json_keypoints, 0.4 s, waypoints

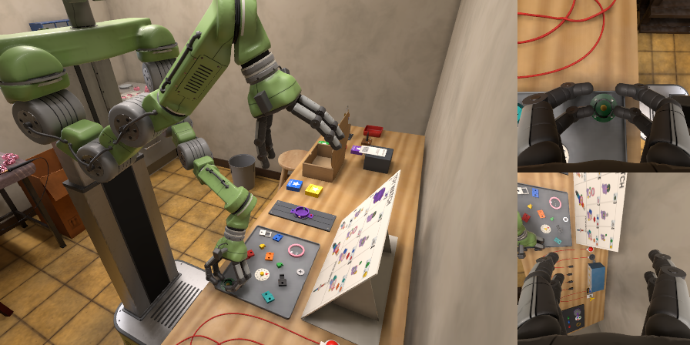R 694 -95 486, 41 11 -90, 90 8 42, 126, tips 18 -74 147, 18 74 147, -18 74 147, -18 -74 147. L 491 -145 20, -2 -50 -87, -100 2 1, 28, tips 18 22 130, 18 -22 131, -18 -22 131, -18 22 131. Base. Camera 866 -565 748, -41 74 -53, 89 46 -5
{"right": {"points": [644.5, -108.1, 594.4, 628.2, -100.2, 455.1, 760.1, -89.1, 516.9], "thumb": [18.4, -73.8, 146.7], "index": [18.4, 73.7, 146.7], "middle": [-18.4, 73.7, 146.7], "ring": [-18.4, -73.6, 146.7]}, "left": {"points": [492.6, -85.2, 123.9, 467.0, -144.7, 20.1, 514.5, -145.7, 19.8], "thumb": [18.4, 22.0, 130.4], "index": [18.4, -21.5, 130.6], "middle": [-18.4, -21.5, 130.6], "ring": [-18.4, 22.3, 130.7]}, "base": [0.0, 0.0, 0.000]}

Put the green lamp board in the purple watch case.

{"right": {"points": [644.5, -107.9, 594.5, 628.2, -100.0, 455.1, 760.1, -88.9, 516.9]}, "left": {"points": [492.8, -84.8, 121.9, 467.2, -144.4, 18.2, 515.0, -145.3, 17.9], "thumb": [18.4, 21.9, 130.4], "index": [18.4, -21.5, 130.7], "middle": [-18.4, -21.5, 130.7], "ring": [-18.4, 22.4, 130.6]}, "base": [0.0, 0.1, 0.000]}
